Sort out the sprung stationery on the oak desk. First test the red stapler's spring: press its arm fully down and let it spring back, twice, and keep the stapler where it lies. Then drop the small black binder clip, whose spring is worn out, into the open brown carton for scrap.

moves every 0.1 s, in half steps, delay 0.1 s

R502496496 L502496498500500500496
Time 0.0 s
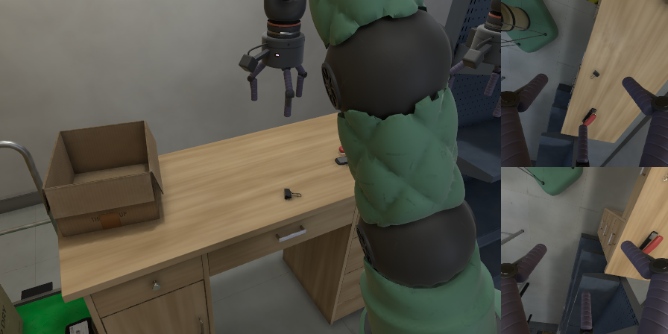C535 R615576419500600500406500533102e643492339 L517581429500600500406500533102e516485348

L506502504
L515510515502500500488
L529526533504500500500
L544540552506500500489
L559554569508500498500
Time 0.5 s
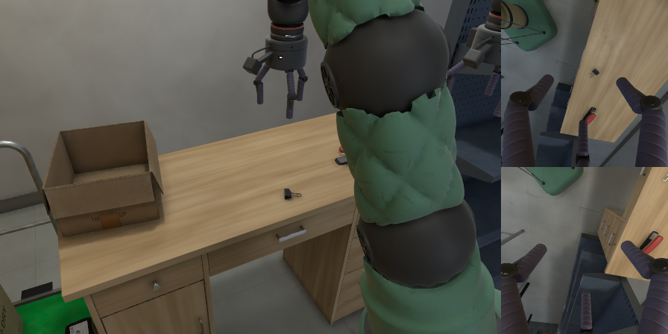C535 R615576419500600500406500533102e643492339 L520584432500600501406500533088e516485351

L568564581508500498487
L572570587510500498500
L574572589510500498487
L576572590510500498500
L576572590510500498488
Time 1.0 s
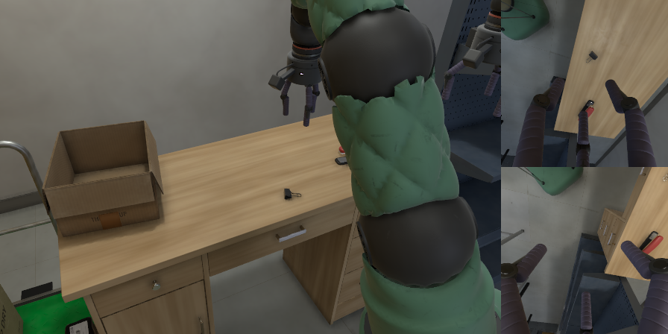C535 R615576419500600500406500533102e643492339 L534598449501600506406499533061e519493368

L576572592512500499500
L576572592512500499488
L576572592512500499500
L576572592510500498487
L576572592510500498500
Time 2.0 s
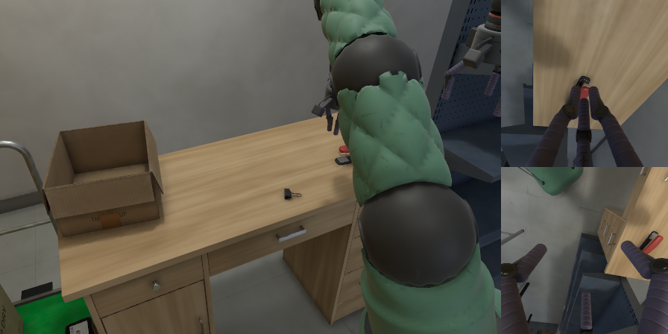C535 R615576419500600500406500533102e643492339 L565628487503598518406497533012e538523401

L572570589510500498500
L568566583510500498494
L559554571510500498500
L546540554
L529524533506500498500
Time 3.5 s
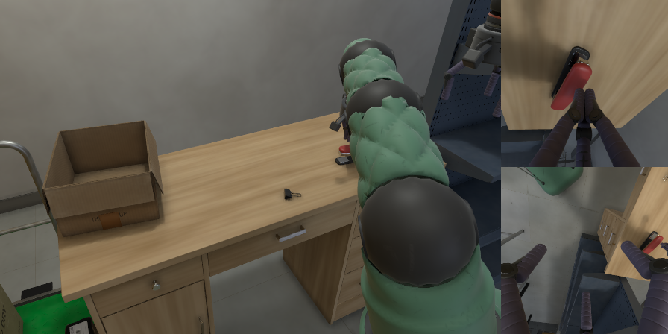C535 R615576419500600500406500533102e643492339 L581648507505597525405496532002e555555413

L500534494
L498534496
L496532496
L496526496
L498524496
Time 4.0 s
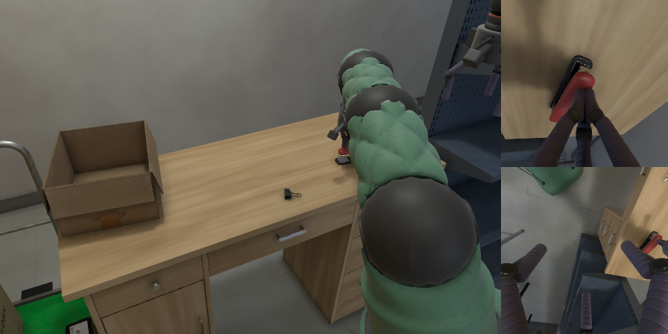C535 R615576419500600500406500533102e643492339 L580655507505597525405496532002e555560414

L500520496
hold
L502498496
L504482498
L506466498
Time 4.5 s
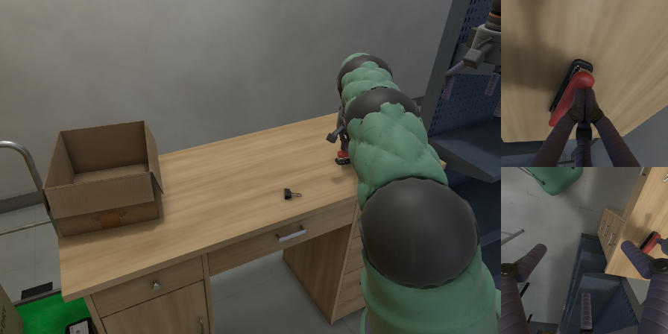C535 R615576419500600500406500533102e643492339 L580657507505597525405496532002e555562414

L508452498
L506458498
L504476496
L500498496
L500518496
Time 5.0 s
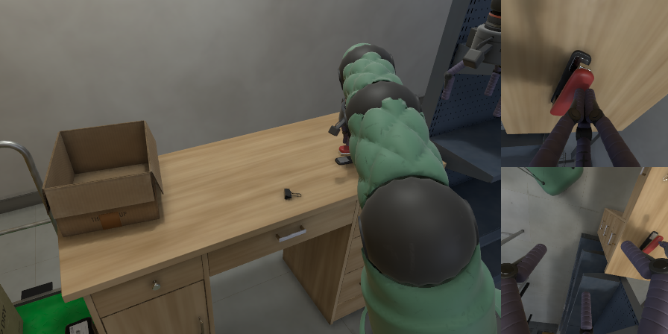C535 R615576419500600500406500533102e643492339 L581651507505597525405496532002e555558414

L496528496
L496530496
L496524496
L498524496
L498520496
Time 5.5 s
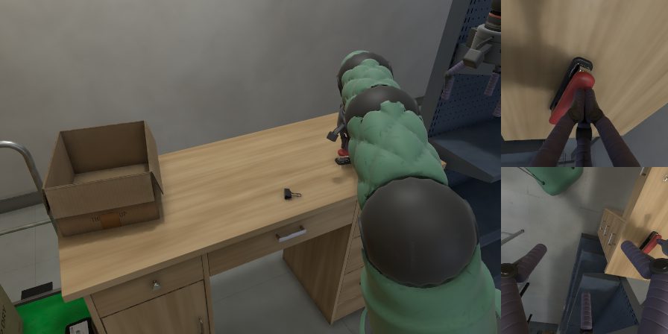C535 R615576419500600500406500533102e643492339 L580656507505597525405496532002e555561414

L500516496
L500514496
hold
hold
L500496496
L498478494
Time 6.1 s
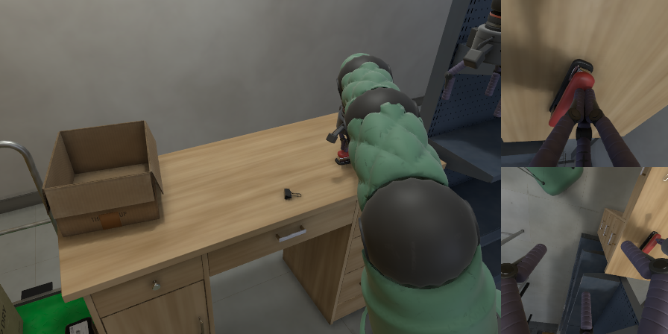C535 R615576419500600500406500533102e643492339 L580657507505597525405497532002e555563414

L485452481
L466432464500500502511
L437444437494498502500
L414470416488496501523
L400500401482496501500
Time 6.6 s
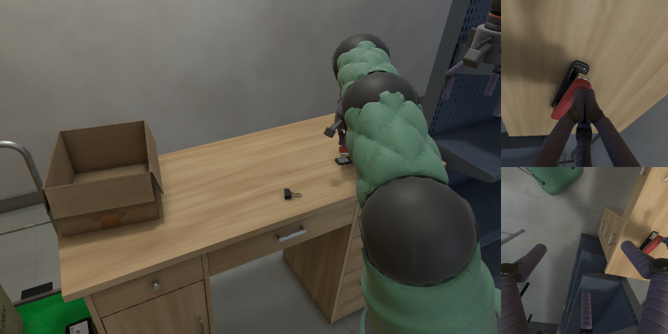C535 R615576419500600500406500533102e643492339 L576649503504597525405496532002e550550412

L395514397480496503534
L393518397482496503500
L393518397482494503540
L393518395482494503540
L395518397482494503540
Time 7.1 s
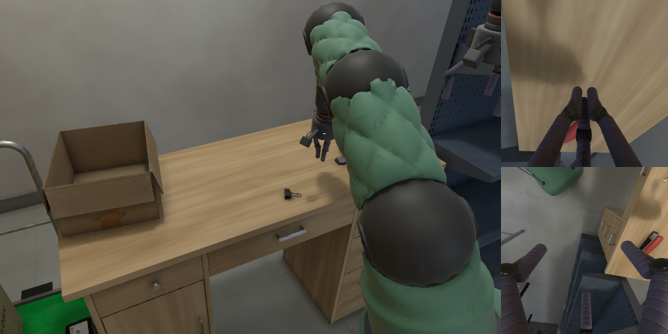C535 R615576419500600500406500533102e643492339 L554652484502599514404498529017e535538407

L398516399482496503500
L406514408484496503507
L423512422486496501500
L443508443490498502500
L465504466
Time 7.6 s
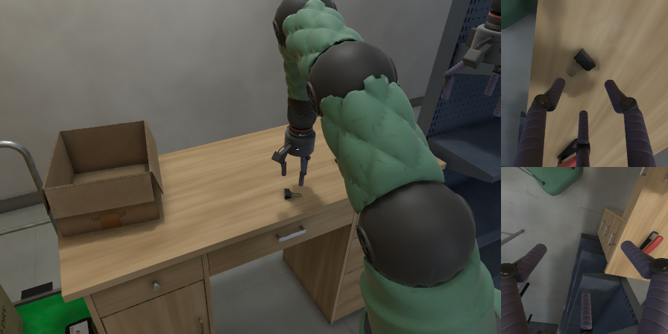C535 R615576419500600500406500533102e643492339 L534656465500600503404500526061e523532401

L485500481
L496498492
hold
hold
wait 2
L502494498
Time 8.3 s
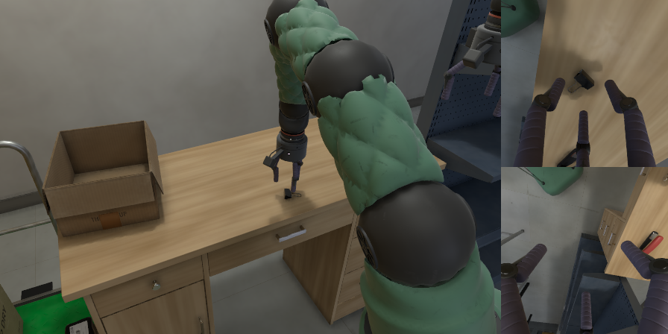C535 R615576419500600500406500533102e643492339 L529657461500600500403500526061e520532400

L502492496
hold
hold
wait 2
L502508498500498500500
L502520498
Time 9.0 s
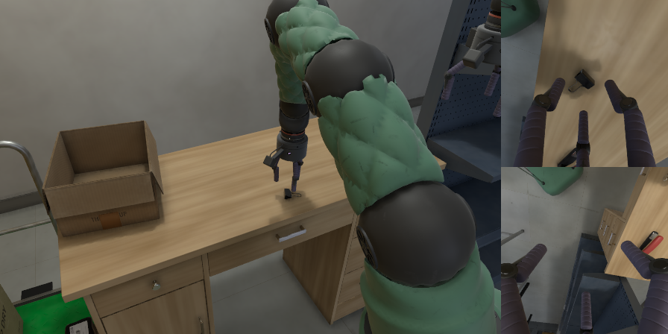C535 R615576419500600500406500533102e643492339 L529656461500600500403500526061e520531400

L504534498
L502542498
L502542498
L502536498500500500485
L502524498
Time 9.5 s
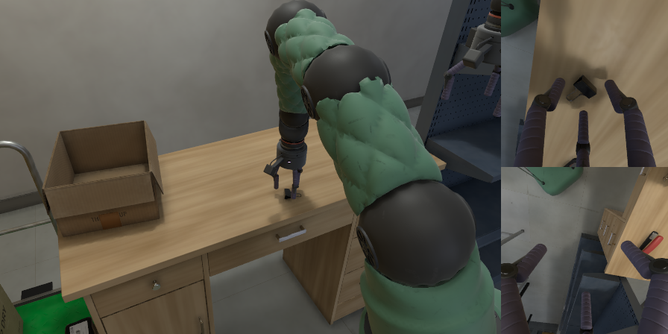C535 R615576419500600500406500533102e643492339 L530664461500600500403500525061e520537402

L502514498
hold
hold
hold
L500496498500498500460
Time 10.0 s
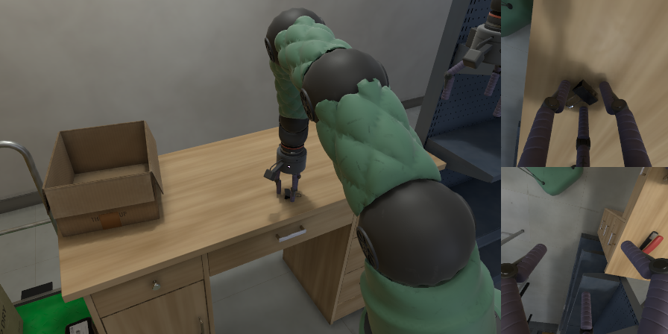C535 R615576419500600500406500533102e643492339 L530667461500600500403500525046e521540403

L500496498500498500460
L500496498500500500461
hold
L502496498
hold
hold
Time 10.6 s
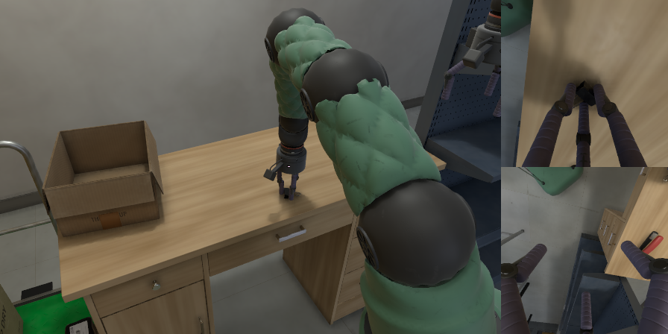C535 R615576419500600500406500533102e643492339 L530667461500600500403500525029e520540403

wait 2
L500480498
L494460498
L476436497502500502500
L454422496504500506500
L426412497506502508500
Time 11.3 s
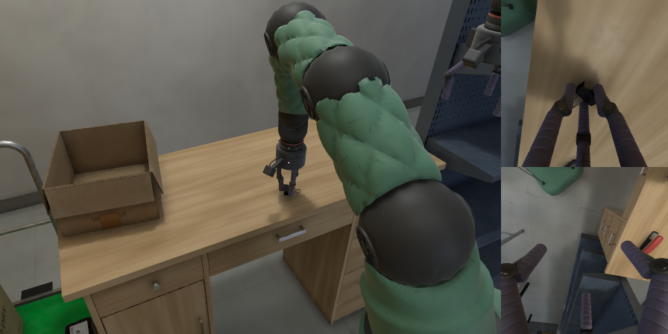C535 R615576419500600500406500533102e643492339 L529662461500600500403500525029e520536402

L408406498508502510500
L396404497508502510500
L392404497510502510500
L392404497509502512500
L390402499509504512500
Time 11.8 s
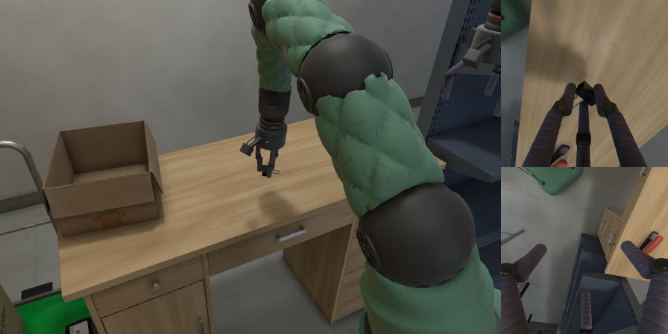C535 R615576419500600500406500533102e643492339 L511645461494600505404493526029e513524393

L388404499507504512500
L386408499507502512500
L382416497507502512500
L378424496509502512500
L370436496509502512500
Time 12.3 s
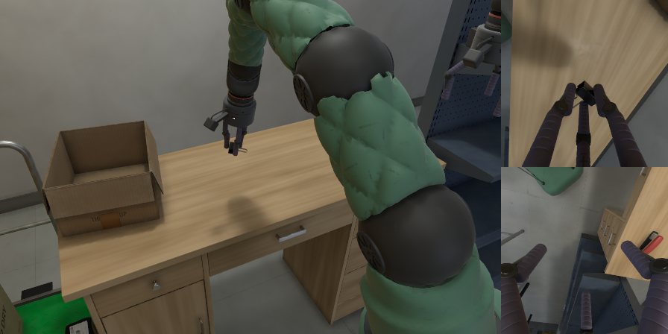C535 R615576419500600500406500533102e643492339 L488626462486598512405483527029e507514384

L366448498509502512500
L362460498509502512500
L360470498509504512500
L358482498509504512500
L358488498510504510500
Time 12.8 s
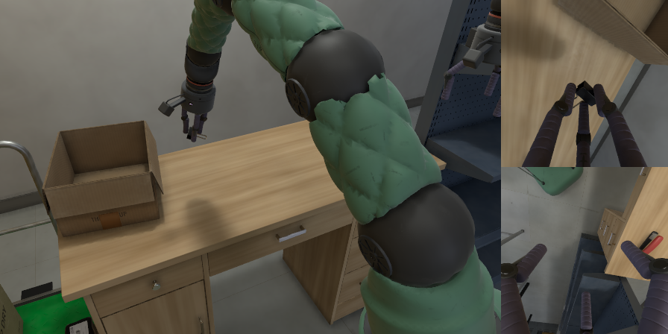C535 R615576419500600500406500533102e643492339 L460617462479596518407474528029e500514379

L358492498510502510500
L358494496509502512500
L358496496509502512500
L358500496509502514500
L362510498511502515500
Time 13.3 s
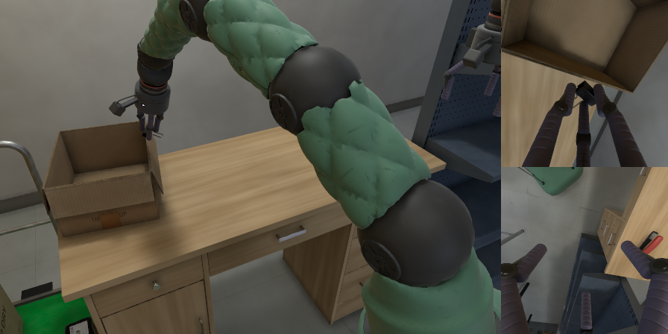C535 R615576419500600500406500533102e643492339 L431616463472593525410466528029e490522379

L368524498513504515500
L386546497511504513500
L404566498508502510500
L432586497
L452600498504500504500
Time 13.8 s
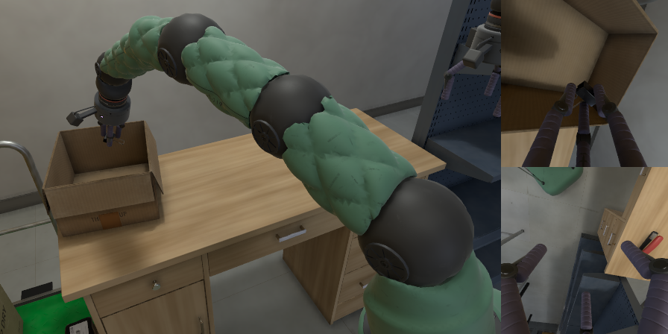C535 R615576419500600500406500533102e644492339 L405622463466589532414457527029e481539381

L474610497504500504500
L488614497
L498612498504500504500
L502608498
L504590498
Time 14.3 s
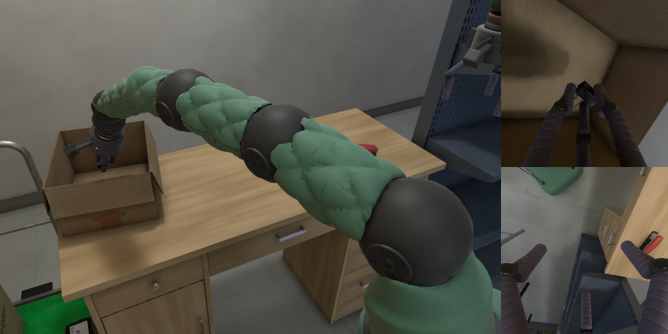C535 R615576419500600500406500533102e644492339 L398645463464587533415455526029e477560384

L504570498502500502500
L504540498
hold
L502500496
hold
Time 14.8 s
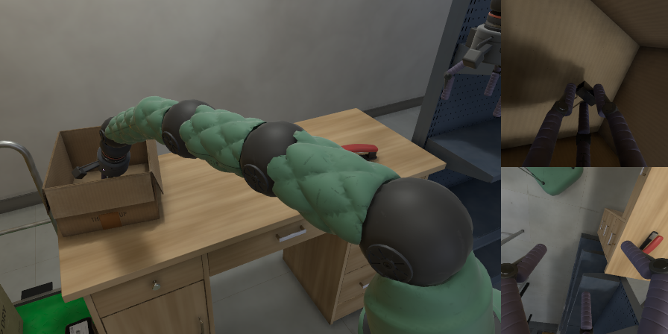C535 R615576419500600500406500533102e644492339 L398659463463586534416453526029e477571384

hold
hold
hold
L504494494
hold
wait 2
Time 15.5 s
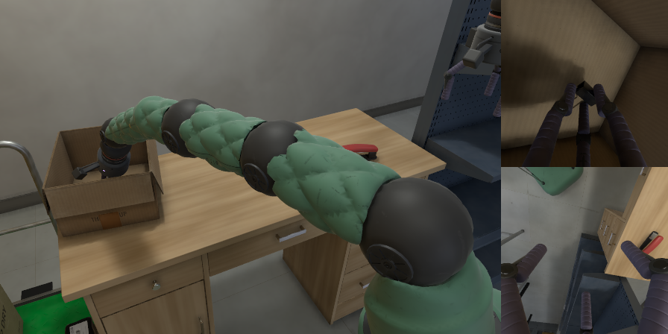C535 R615576419500600500406500533102e644492339 L398659463463586534415453526029e477571384

hold
L502494498500500500532
hold
hold
hold
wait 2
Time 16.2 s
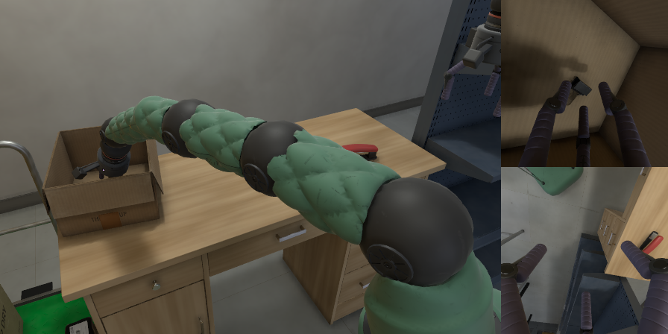C535 R615576419500600500406500533102e644492339 L398659463463586534415453526053e477571384

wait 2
L502494496
L502480496
L502460496
L502430496
L504402496
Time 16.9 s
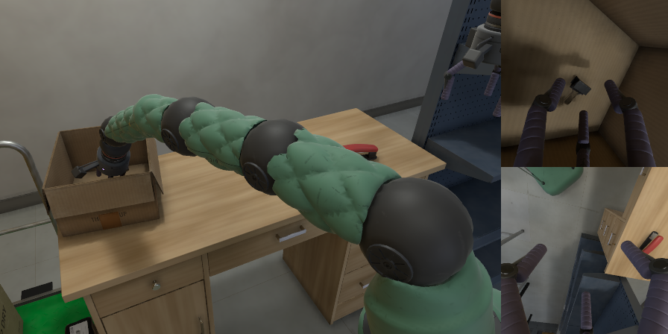C535 R615576419500600500406500533102e644492339 L398657463463586534415453526061e477569384

L504382496
L504366498500500500513
L502360496
L502358496500500500531
L502364496
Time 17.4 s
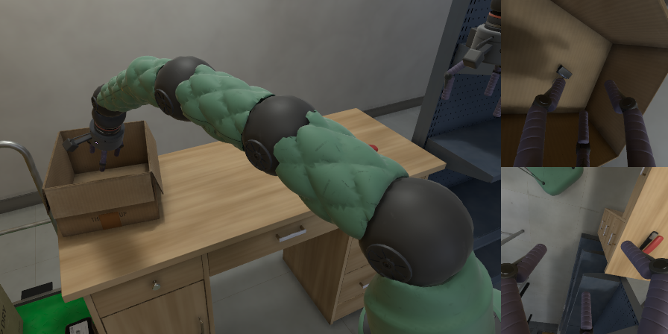C535 R615576419500600500406500533102e644492339 L398635463462586534416453526061e478551382

L502374496500500500540
L502398498500500500532
L502424498
L502456498
hold
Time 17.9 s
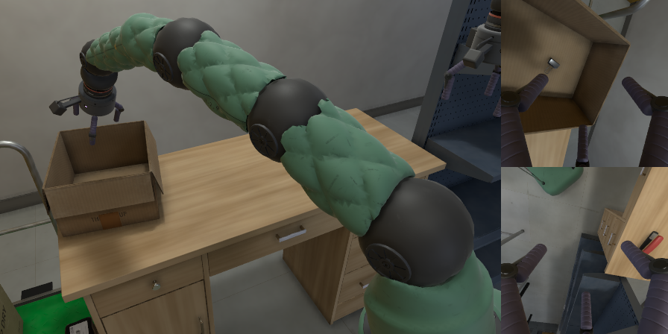C535 R615576419500600500406500533102e644492339 L398612463462586534416453526101e480538380

hold
L502494496
L502494496
hold
hold
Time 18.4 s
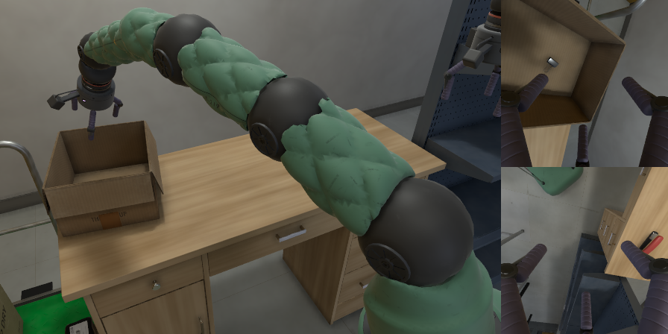C535 R615576419500600500406500533102e644492339 L398609463462586534416453526101e480537380

hold
hold
hold
hold
hold
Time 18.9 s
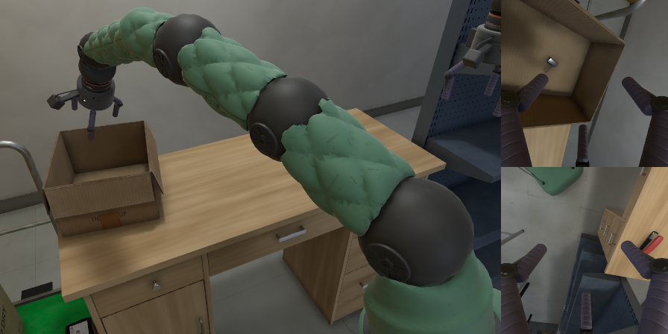C535 R615576419500600500406500533102e644492339 L398609463462586534416453526101e480537380

hold
hold
hold
hold
hold
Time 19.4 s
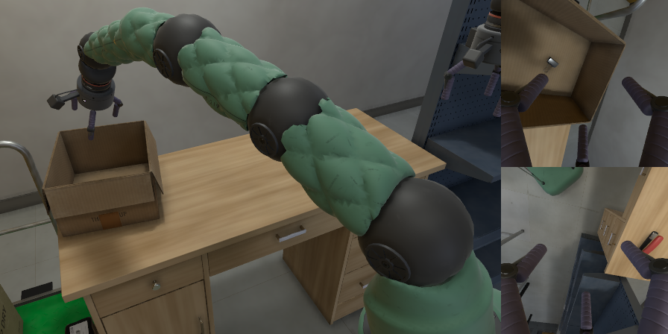C535 R615576419500600500406500533102e644492339 L398609463462586534416453526101e480537380

done
